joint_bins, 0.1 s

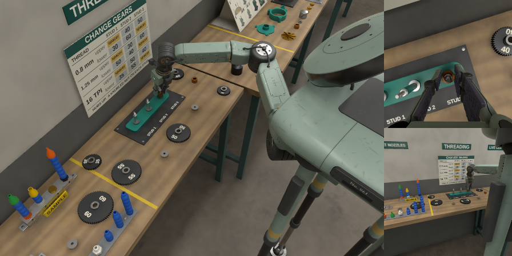R joints 42 102 -90 92 -92 78 53, 845 43 62, 30 -1 -95, -3 -100 0, 28. Torso joints 618. Base. Camera -24 648 1015, 48 -44 -76, -68 -73 0

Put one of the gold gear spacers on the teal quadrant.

128 128 128 128 128 128 128 35 128 128 128 128
